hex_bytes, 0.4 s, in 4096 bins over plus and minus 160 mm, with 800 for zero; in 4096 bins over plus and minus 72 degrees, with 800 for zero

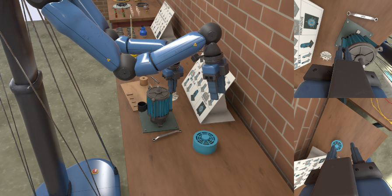R 252 540 848, 20 97 -17, -64 0 -77, 46. L 112 713 1164, 0 100 -1, -91 0 -42, 8. Base. Camera 906, -1 55 84, 100 2 0

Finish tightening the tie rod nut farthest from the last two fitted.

8008008008008008008177FC8168008017FCA00F09800800800
